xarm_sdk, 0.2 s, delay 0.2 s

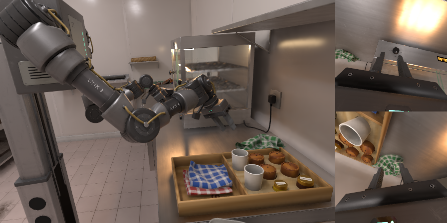R 668 -146 129, 53 -10 -84, -41 84 -36, 44. L 506 231 122, 58 -7 -81, 12 99 0, 35. Base. Camera 304 -861 456, 16 94 -30, 98 -19 -7
right.set_servo_cartesian([667.5, -145.6, 128.7, -156.9, 23.5, -144.1])
right.set_gripper_position(339)
left.set_servo_cartesian([505.6, 231.1, 121.7, 179.8, 35.9, 173.3])
left.set_gripper_position(271)
base.move(0.0, 0.0, 0.0)

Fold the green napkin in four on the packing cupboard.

right.set_servo_cartesian([687.1, -133.5, 123.9, -149.3, 18.4, -127.4])
left.set_servo_cartesian([505.8, 231.0, 121.6, 179.8, 36.0, 173.2])
base.move(-0.2, 0.0, 0.0)
